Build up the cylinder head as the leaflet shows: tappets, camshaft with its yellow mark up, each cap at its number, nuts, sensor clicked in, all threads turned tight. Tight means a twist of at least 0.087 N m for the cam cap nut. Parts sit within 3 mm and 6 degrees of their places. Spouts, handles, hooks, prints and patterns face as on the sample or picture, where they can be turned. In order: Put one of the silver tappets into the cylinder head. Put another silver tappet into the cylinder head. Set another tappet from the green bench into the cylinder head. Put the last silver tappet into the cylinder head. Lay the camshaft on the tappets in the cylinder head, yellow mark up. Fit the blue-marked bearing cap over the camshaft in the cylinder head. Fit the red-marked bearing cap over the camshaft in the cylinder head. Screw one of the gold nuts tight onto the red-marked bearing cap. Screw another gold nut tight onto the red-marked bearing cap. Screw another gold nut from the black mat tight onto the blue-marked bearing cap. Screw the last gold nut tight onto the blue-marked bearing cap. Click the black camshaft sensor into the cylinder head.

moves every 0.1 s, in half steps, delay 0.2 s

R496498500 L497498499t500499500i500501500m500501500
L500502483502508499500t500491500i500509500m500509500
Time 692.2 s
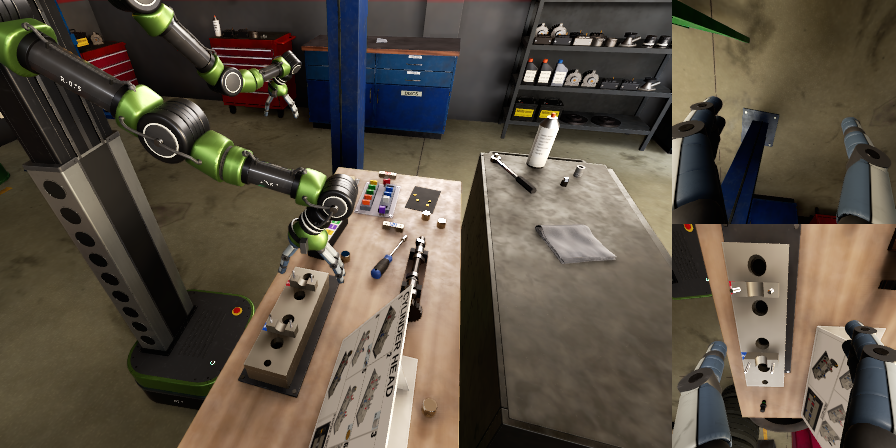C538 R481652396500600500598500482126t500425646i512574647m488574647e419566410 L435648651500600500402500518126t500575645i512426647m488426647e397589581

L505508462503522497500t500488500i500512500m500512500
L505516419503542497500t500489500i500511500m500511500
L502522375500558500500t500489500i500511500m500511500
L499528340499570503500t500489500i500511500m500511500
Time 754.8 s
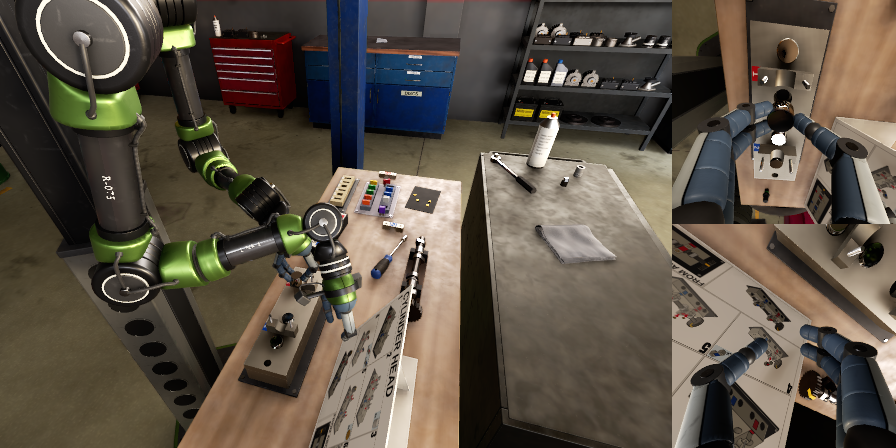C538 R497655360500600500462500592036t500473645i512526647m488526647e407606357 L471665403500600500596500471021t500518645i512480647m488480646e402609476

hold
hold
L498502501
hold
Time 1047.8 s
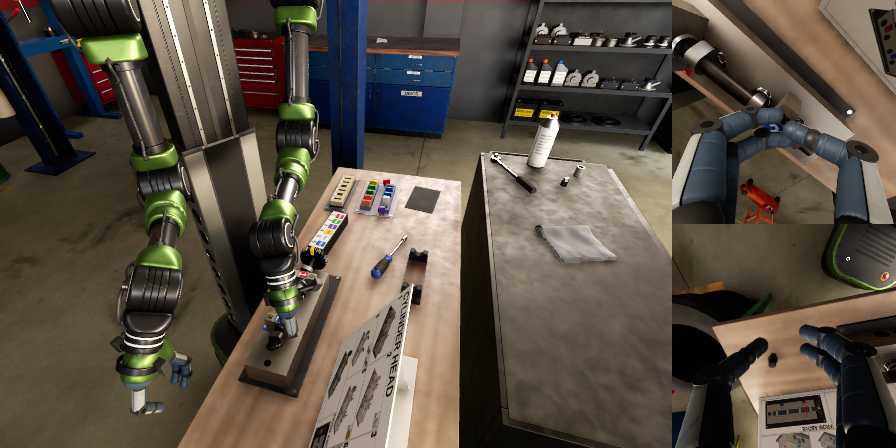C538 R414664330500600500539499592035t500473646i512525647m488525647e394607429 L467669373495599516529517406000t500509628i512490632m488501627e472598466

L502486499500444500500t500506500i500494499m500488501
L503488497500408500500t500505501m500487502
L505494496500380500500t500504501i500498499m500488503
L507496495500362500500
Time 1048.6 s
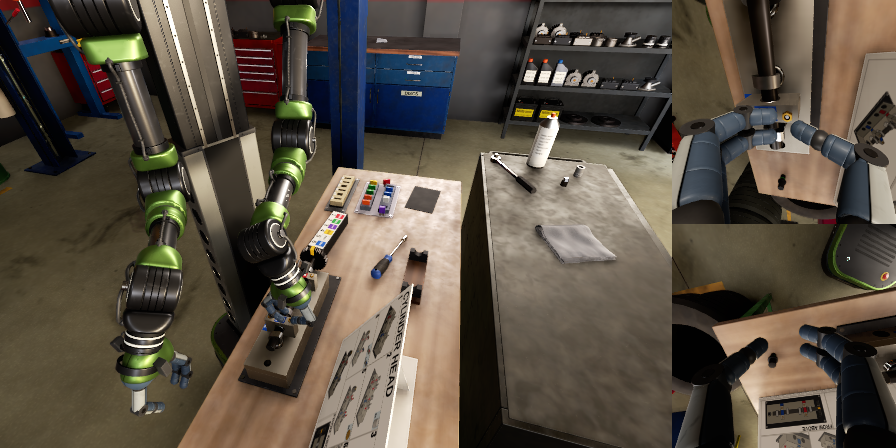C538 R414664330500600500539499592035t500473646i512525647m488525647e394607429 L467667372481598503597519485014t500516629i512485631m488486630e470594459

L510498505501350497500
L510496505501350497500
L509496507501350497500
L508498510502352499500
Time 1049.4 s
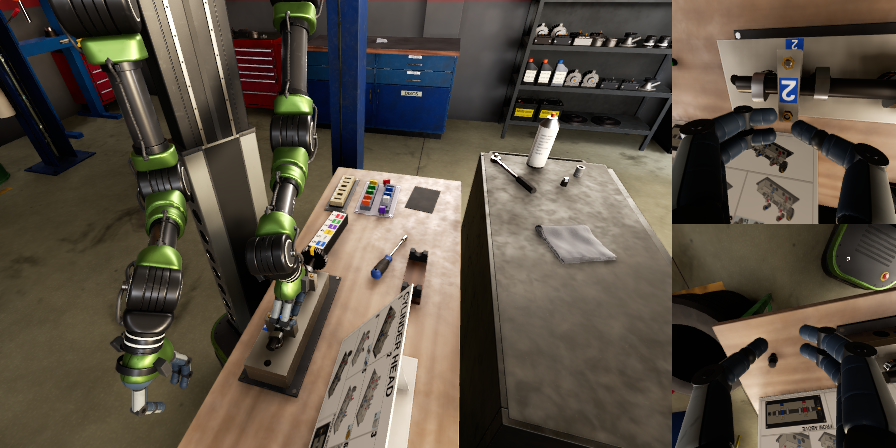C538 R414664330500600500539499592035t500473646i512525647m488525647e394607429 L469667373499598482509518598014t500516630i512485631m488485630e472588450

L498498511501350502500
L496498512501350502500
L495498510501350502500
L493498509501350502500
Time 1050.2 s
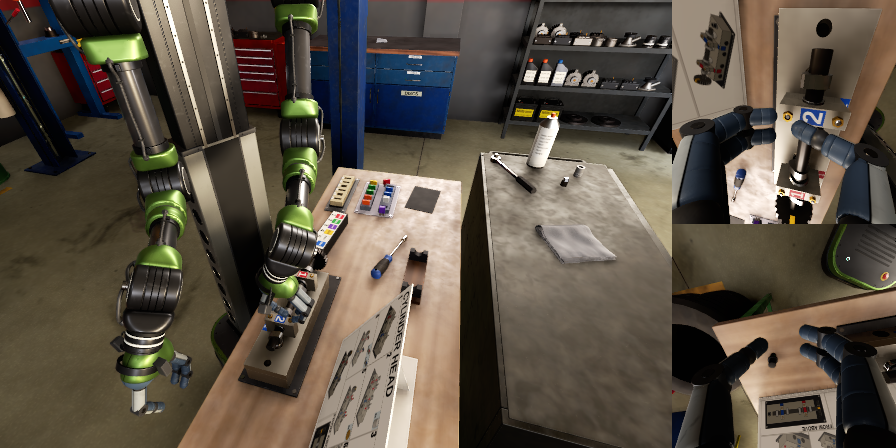C538 R414664330500600500539499592035t500473646i512525647m488525647e394607429 L469667375518598498402518513014t500516630i512485631m488485630e476594459

L493498503491350521500
L494498500486350520500
L494500500483354517500
L493502498483374513500
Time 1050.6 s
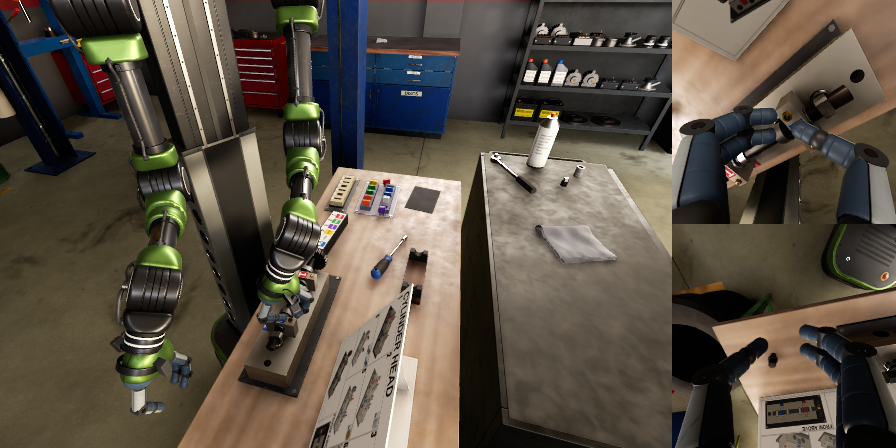C538 R414664330500600500539499592035t500473646i512525647m488525647e394607429 L468667375506600506431508428014t500516630i512485631m488485630e476599469

L492504497486400508500
L495508498491436504500
L497510499496466501500
hold
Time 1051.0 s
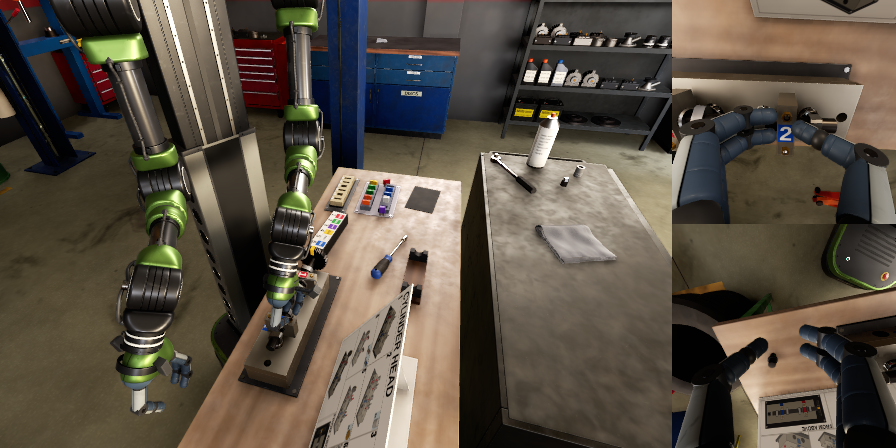C538 R414664330500600500539499592035t500473646i512525647m488525647e394607429 L467668374500600500476500403014t500516630i512485631m488485630e474602477

hold
hold
hold
L499500503
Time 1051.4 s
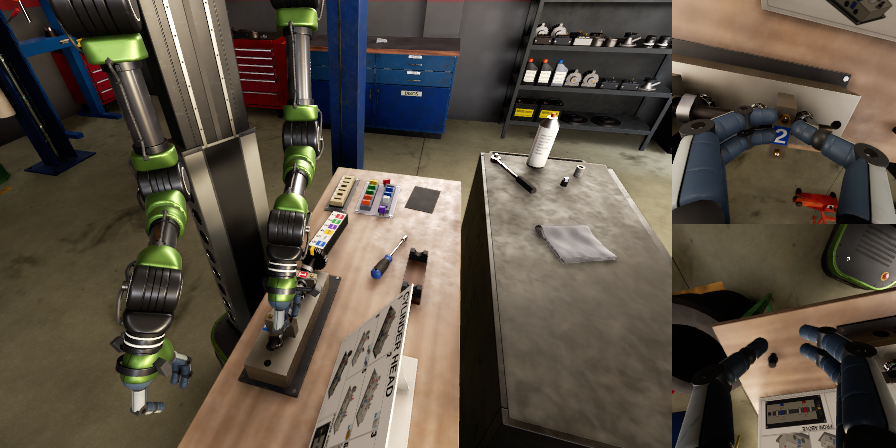C538 R414664330500600500539499592035t500473646i512525647m488525647e394607429 L467669374500600500479500402014t500516630i512485631m488485630e474602477

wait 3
Lt500496500i500504500m500504500
L501498502498502501500t500495500i500505500m500505500
L499498503498504501500t500495500i500505500
L499498503500504500500t500495500i500505500m500505500
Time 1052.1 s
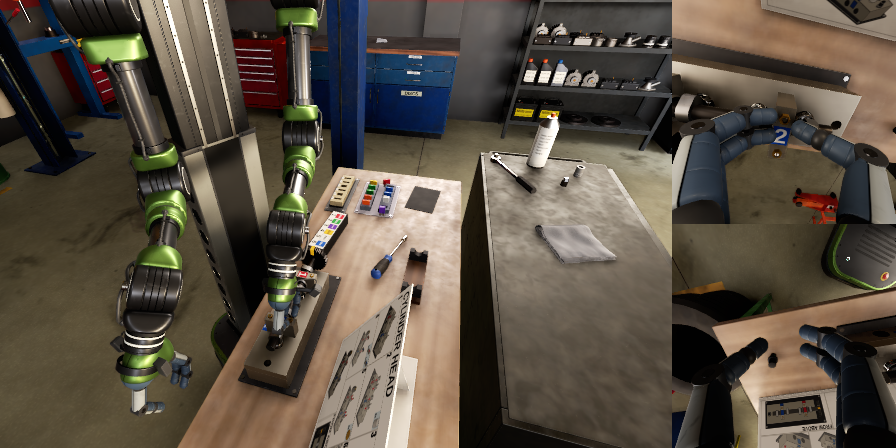C538 R414664330500600500539499592035t500473646i512525647m488525647e394607429 L467669374500600500479500402011t500514630i512486631m488487631e474602477

L500498504500504500500t500495500i500502500m500505500
L501498502500508500500t500495500i500500499m500505500
L501500504502528499500t500497498i500504498m500502499
L502500506504552499500t500494495i500508496m500504497
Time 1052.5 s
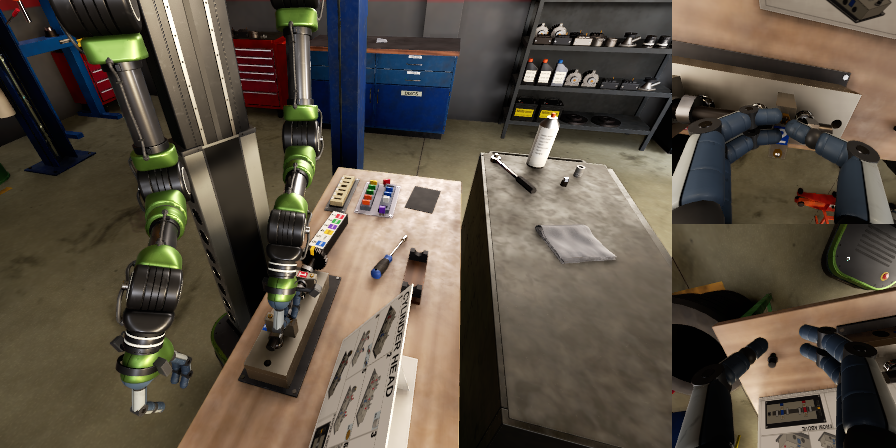C538 R414664330500600500539499592035t500473646i512525647m488525647e394607429 L467669374500600500476500403000t500508630i512489631m488493631e474602477

L503500507507584495500
L505500507512610491500t500493496i500509496m500504498
L505500507513628489500t500492496
L505500507513636484500t500492495i500509495
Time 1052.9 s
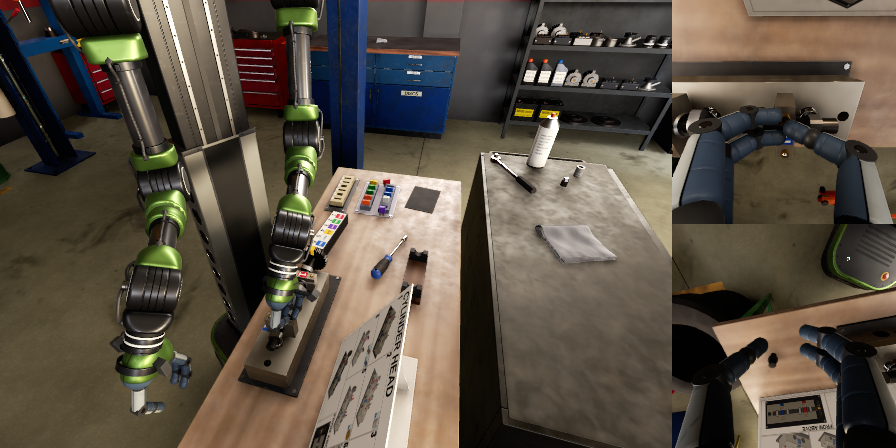C538 R414664330500600500539499592035t500473646i512525647m488525647e394607429 L467669374502600503449504414000t500508629i512490631m488496628e475600473

L507500506510640486500t500491495i500510495m500502499
L508500503506642487500i500511494
L508500503503642490500t500491494m500503498
L510500503502642495500t500490494i500512493
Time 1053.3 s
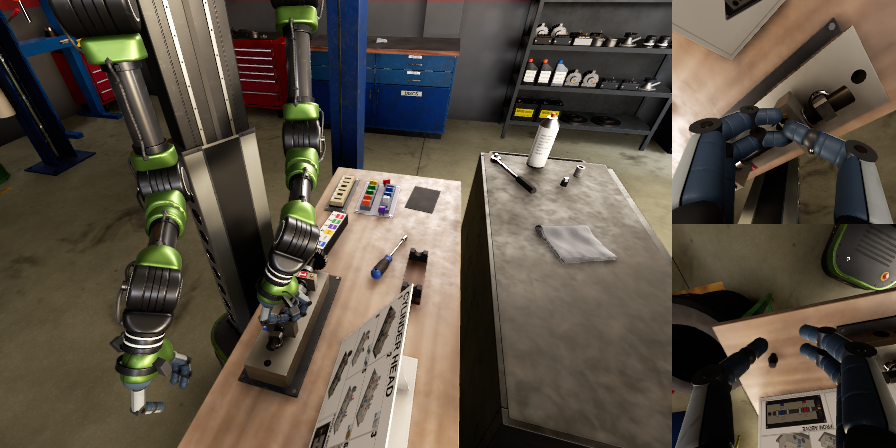C538 R414664330500600500539499592035t500473646i512525647m488525647e394607429 L468669375515599503403515479000t500508628i512490632m488498628e476596462

L509500501501640497500m500503498
L510500498502640499500
L509500496502640499500t500489494i500513492m500503498
L507500495502640499500
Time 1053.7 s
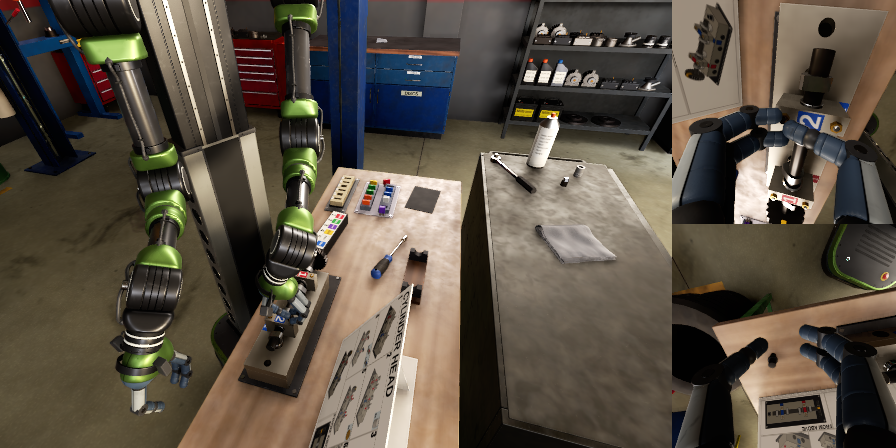C538 R414663330500600500539500592035t500473646i512525647m488525647e394607429 L469669375516598492412518544000t500507628i512490632m488499627e475592455

L507500495502640499500t500488493i500514491m500504498
L506500493502640499500
L503500492502642499500t500488492i500515490m500504497
L502500493502642499500
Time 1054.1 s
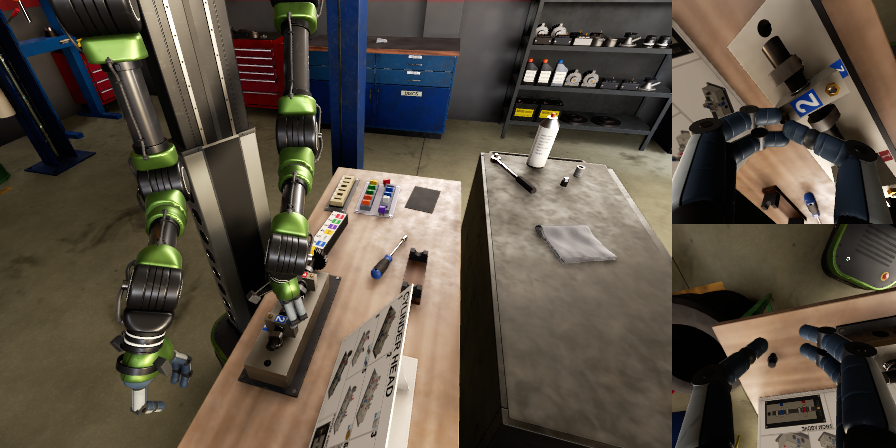C538 R414663331500600500539500592035t500473646i512525647m488525647e394607429 L469669374506598483467518593000t500507628i512490632m488499627e474588450

L499500492501642497500t500487491i500516489m500505496
L497498493501640497500
L495498493499640498500
L495498493499642498500t500486490i500517488
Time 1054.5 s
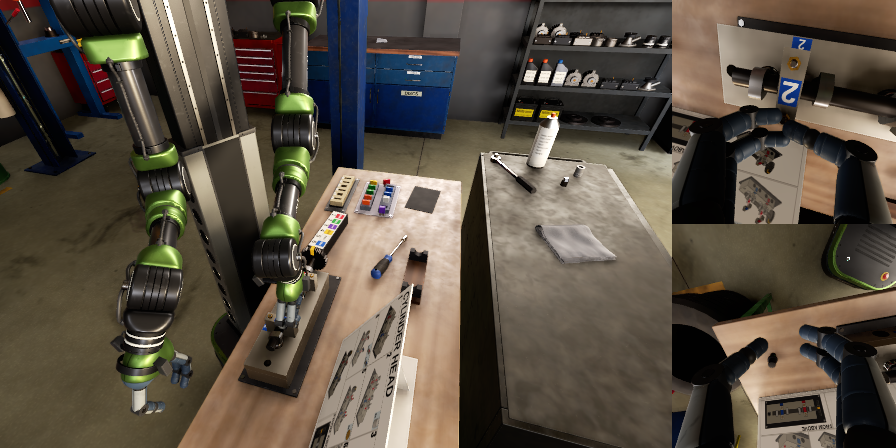C538 R414663330500600500539500592035t500473646i512525647m488525647e395607429 L469669373492598484541518590000t500507628i512489632m488500627e472587449

L494500496499642496500
L492500497499642496500t500485490i500518487m500506496
L491498499499642496500
L492498501499642498500t500484489i500519486m500507495
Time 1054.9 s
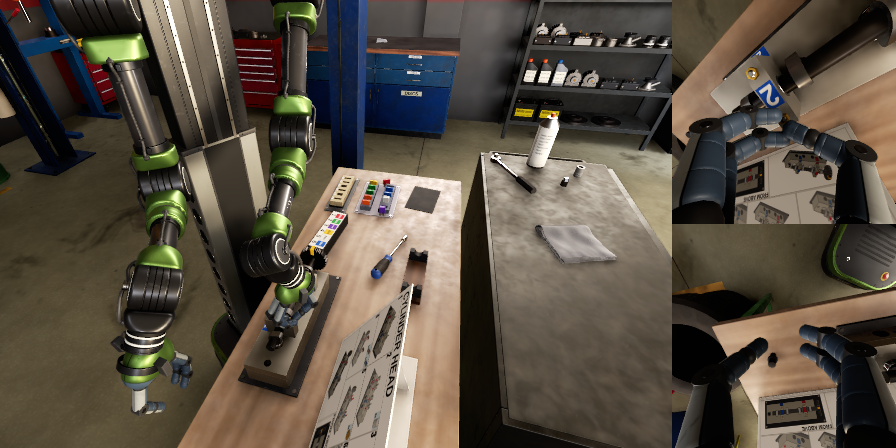C538 R414664330500600500539500592035t500473646i512525647m488525647e394607429 L469669372483598494591519536000t500507628i512489632m488500627e470590453

L490500502497642499500
L491500504497642499500
L491500505496642500500t500483488i500520485m500507495
L492500507496638500500
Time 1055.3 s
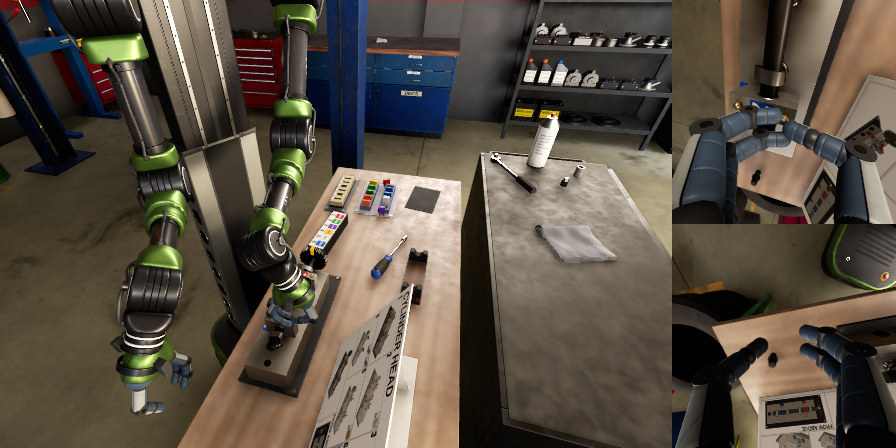C538 R414664330500600500539499592035t500473646i512525647m488525647e394607429 L467669372484598509587519454000t500507628i512489632m488501627e470594460

L495500508496618500500
L497498508497592499500
L498498505497558499500
hold
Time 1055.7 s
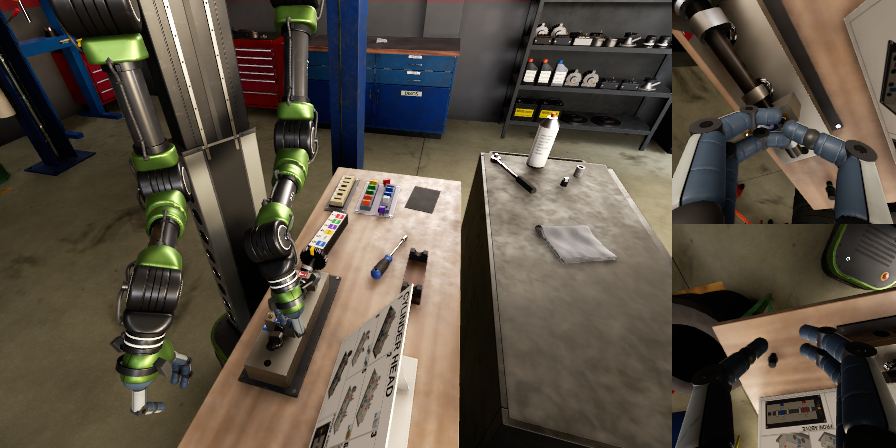C538 R414664330500600500539499592035t500473646i512525647m488525647e394607429 L467669373492598516544518412000t500507628i512489632m488501627e472597465

L500498504498514501500
Li500521484
hold
hold
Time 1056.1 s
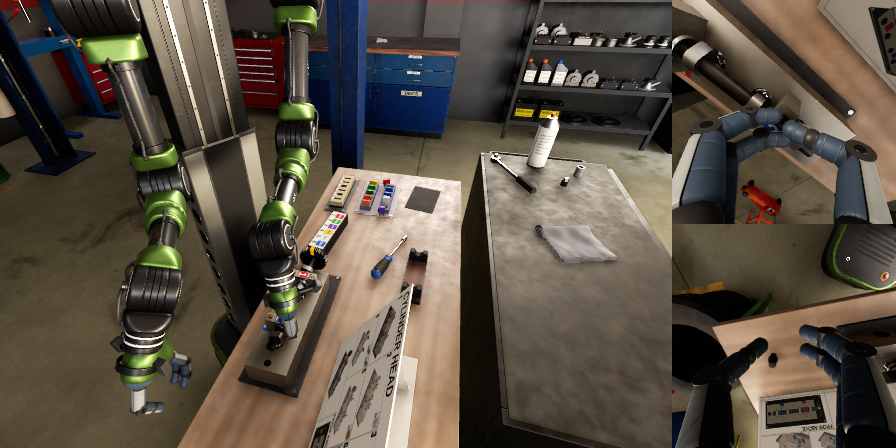C538 R414664330500600500539499592035t500473646i512525647m488525647e394607429 L467669373495598517527518405000t500507628i512489632m488501627e472597465

Lt500487492i500517489m500505496
L500496504t500495498i500506497m500502499
L500494504t500501500i500499500m500499500
L500490504500494500500t500502500i500498500m500498500
L501486502500474500500t500504500i500496500m500497500
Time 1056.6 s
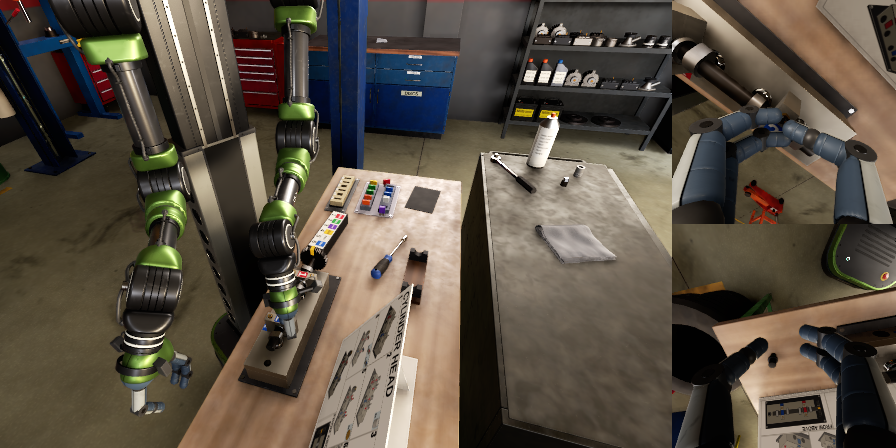C538 R414664330500600500539499592035t500473646i512525647m488525647e394607429 L467669373495598517526518405000t500508629i512490632m488500628e472597466

L502486499500446500500t500507500i500493500m500489501
L502490499500414500500i500496499m500488502
L504494499499388498500t500504501i500498499m500489503
L506496498499372498500t500502501
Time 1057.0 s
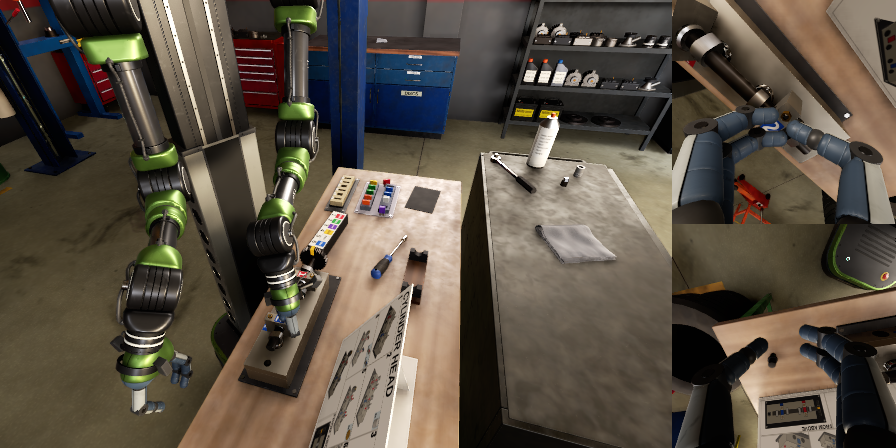C538 R414664330500600500539499592035t500473646i512525647m488525647e394607429 L467667373490598515554519418010t500514629i512484631m488490629e472597465

L507496495497364499500i500501499
L507498497499360498500
L508496499499360498500m500499500
L509498501499360498500
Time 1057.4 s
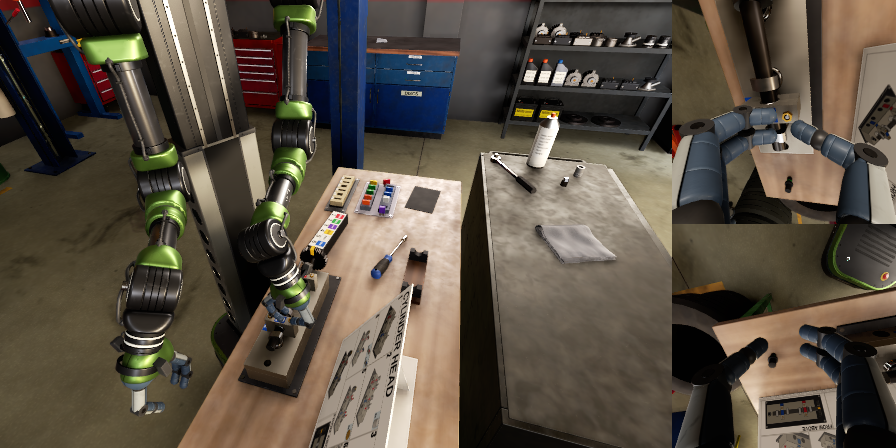C538 R414664330500600500539499592035t500473646i512525647m488525647e394607429 L467667372482598505595519475013t500516629i512485630m488486630e470594460

L510498503499360498500
L508498505501360497500
L509498507501360497500
L507496508501360497500
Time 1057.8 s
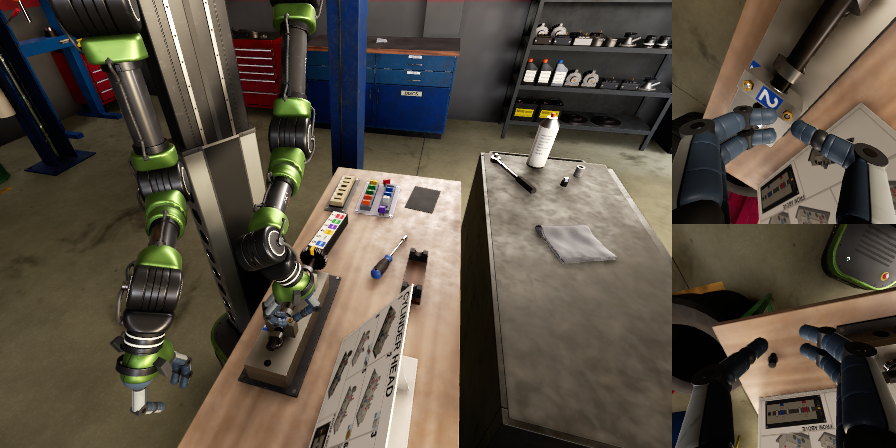C538 R414664330500600500539499592035t500473646i512525647m488525647e394607429 L468667372483598492590519540013t500516630i512485630m488486630e470590454

L507498508502360499500
L505496509502360499500
L504498511502360499500
L502498512502360499500
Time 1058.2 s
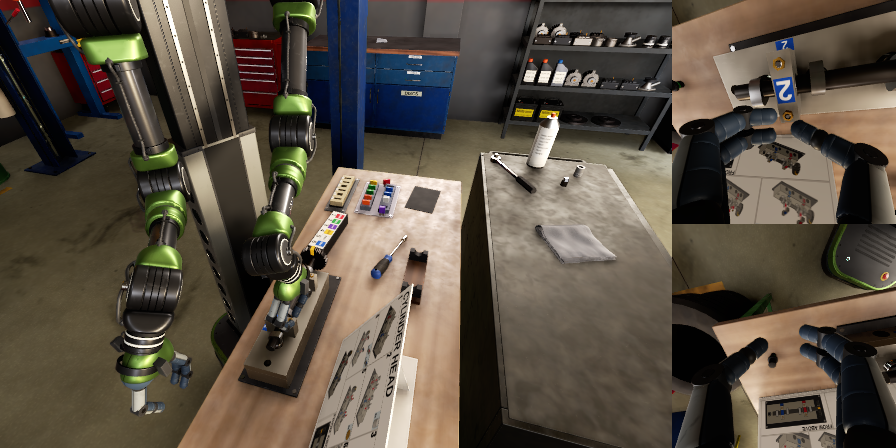C538 R414664330500600500539499592035t500473646i512525647m488525647e394607429 L469667372494598483537518591013t500516630i512485630m488485630e472587450

L501498513500360500500
L498498511501360502500
L498498511501358502500
L495498510501358502500
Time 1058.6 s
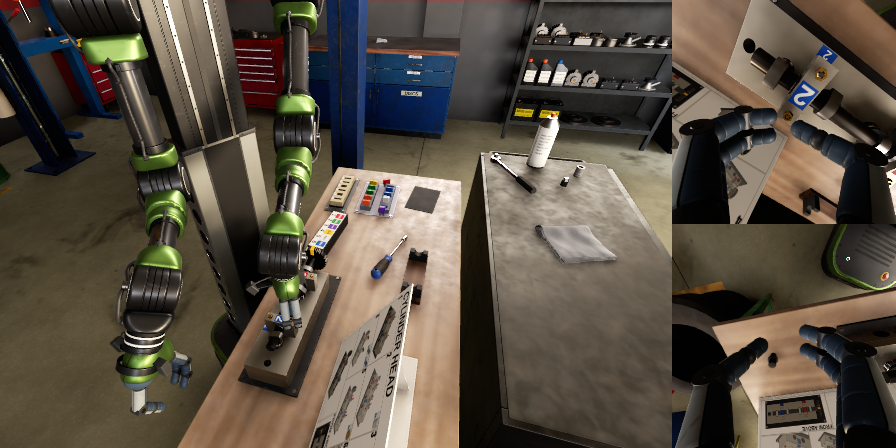C538 R414664330500600500539499592035t500473646i512525647m488525647e394607429 L469667373507598483464518591013t500516630i512485630m488485630e474589451

L495498508501358502500
L493498509501360502500
L492498507501360502500
L491498505500360506500
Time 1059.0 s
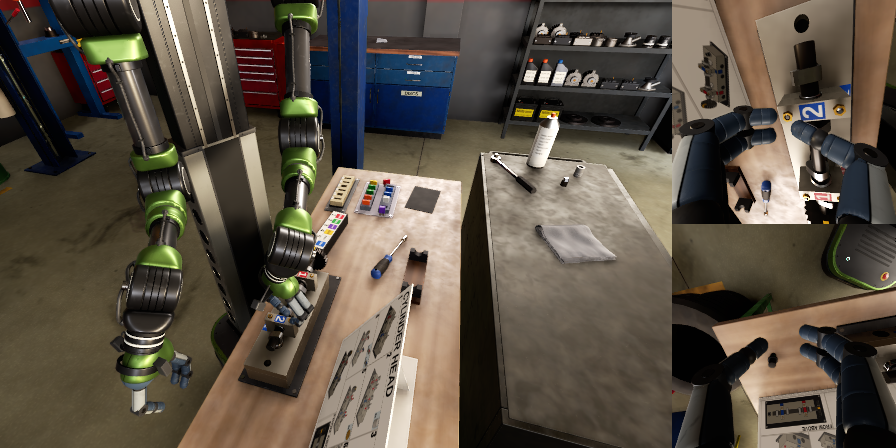C538 R414664330500600500539499592035t500473646i512525647m488525647e394607429 L469667374517598493410518540013t500516630i512485630m488485630e476592456

L493498503498360511500
L494498502494360517500
L494498502489360521500
L494498502486360518500
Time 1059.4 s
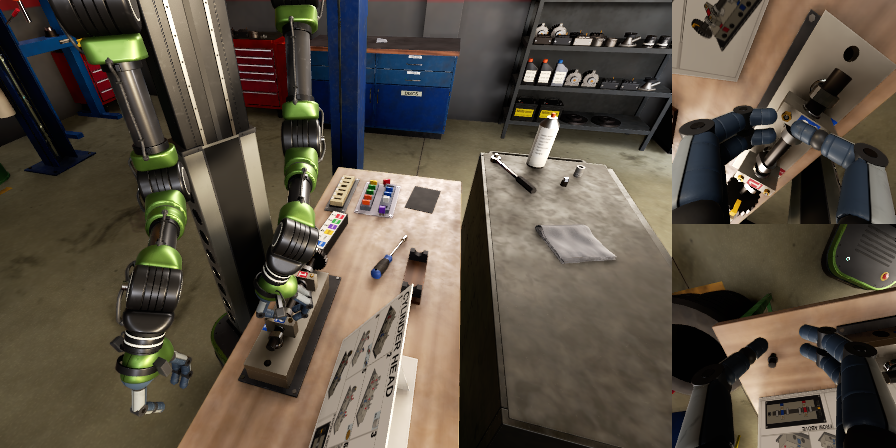C538 R414664330500600500539499592035t500473646i512525647m488525647e394607429 L468667375513599505407514466013t500516630i512485630m488485630e476596464

L494498500482364515500
L493502498485382510500
L495504498488406507500
L495508498493438505500
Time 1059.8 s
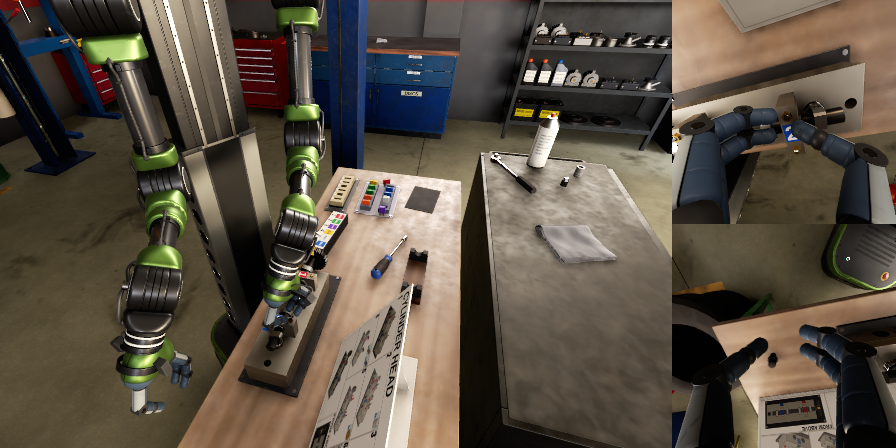C538 R414663330500600500539499592035t500473646i512525647m488525647e394607429 L467667374501600502460503408013t500516630i512485630m488485630e475601475

L497510499
hold
L499506503
hold
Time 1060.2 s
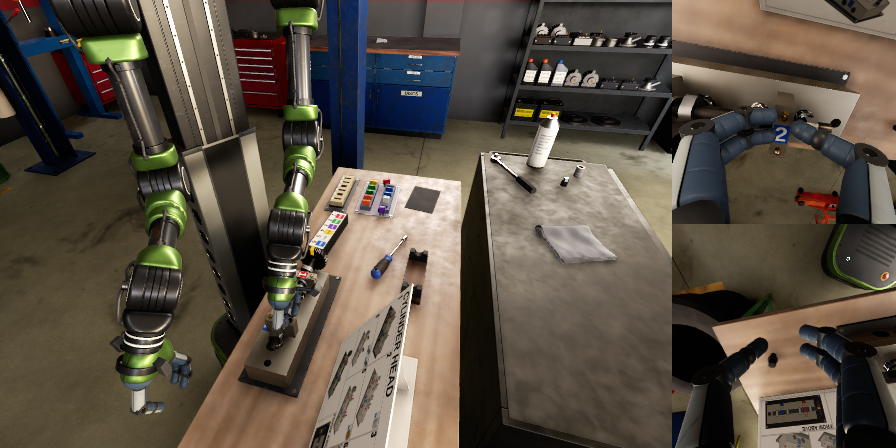C538 R414664330500600500539499592035t500473646i512525647m488525647e394607429 L467669374499600500479500402013t500516630i512485630m488485630e474602477

hold
hold
L501498504500502500500t500496500i500504500m500504500
Lt500495500i500505500m500505500
L501498504500504500500t500495500
